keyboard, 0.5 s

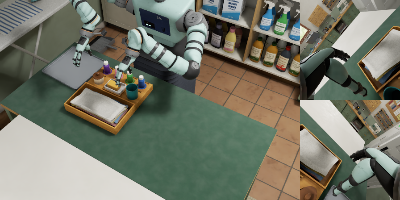R -341 1100 1266, -2 100 -4, -55 -4 -84, 81, tips 13 -10 103, 18 89 104, 3 89 105. L -138 1101 1133, -2 100 -4, 55 4 84, 81, tips 12 11 103, 18 -89 104, 4 -89 105. Base. Camera 1333, -1 74 67, 100 2 0

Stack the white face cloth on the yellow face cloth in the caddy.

R> d18 r27 w44 i1 L> d32 r27 w34 i1 e1 l1
